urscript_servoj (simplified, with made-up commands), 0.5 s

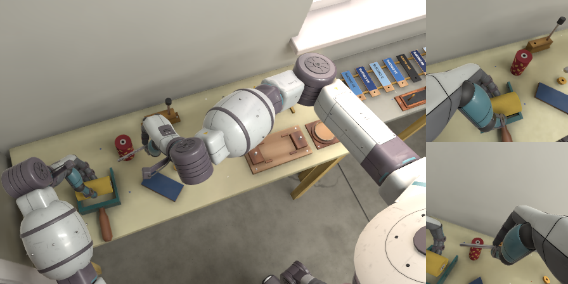R joints 100 18 -79 113 33 -106 110, 689 121 245, 24 18 -95, 90 -41 15, 0, tips 21 47 152, 25 69 154, 9 56 78. L joints 67 35 -22 79 66 -102 8, 749 305 95, -54 -22 -82, -82 36 44, 44, tips 22 -25 153, 29 -89 154, 6 -91 154. Torso joints 485. Base. Camera 312 326 1237, 24 -32 -91, -66 -74 8
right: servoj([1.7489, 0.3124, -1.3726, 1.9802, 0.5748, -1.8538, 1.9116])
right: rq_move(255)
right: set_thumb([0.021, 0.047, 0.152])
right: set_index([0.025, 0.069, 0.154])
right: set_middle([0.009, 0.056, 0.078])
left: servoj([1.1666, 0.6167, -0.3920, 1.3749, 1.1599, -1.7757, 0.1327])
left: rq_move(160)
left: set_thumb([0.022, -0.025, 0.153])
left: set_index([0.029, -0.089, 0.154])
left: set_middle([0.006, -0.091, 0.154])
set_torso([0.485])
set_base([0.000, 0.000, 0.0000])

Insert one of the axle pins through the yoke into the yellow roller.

right: servoj([1.5668, 0.3453, -1.4275, 2.0102, 0.4086, -1.7487, 2.1340])
right: set_thumb([0.024, 0.060, 0.148])
right: set_index([0.027, 0.055, 0.149])
left: servoj([1.1685, 0.6172, -0.3914, 1.3779, 1.1606, -1.7782, 0.1350])
left: rq_move(192)
left: set_thumb([0.023, -0.041, 0.150])
left: set_index([0.030, -0.080, 0.153])
left: set_middle([0.006, -0.084, 0.153])
set_torso([0.484])
set_base([0.000, 0.000, -0.0001])
